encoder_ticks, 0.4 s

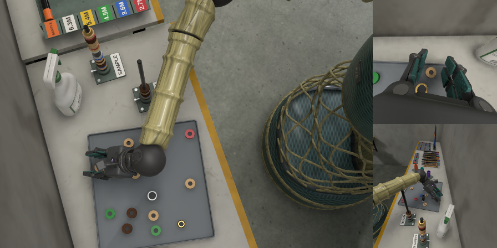R joints 85 0 81 77 41 74 89, 886 268 63, 71 0 -71, 0 -100 0, 44. Torso joints 540. Camera 642 452 1371, -1 -24 -97, -100 -8 2
3012,2049,2967,2926,2515,2893,3059,44,540

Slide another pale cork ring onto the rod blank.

3004,2048,2961,2922,2507,2885,3064,44,540
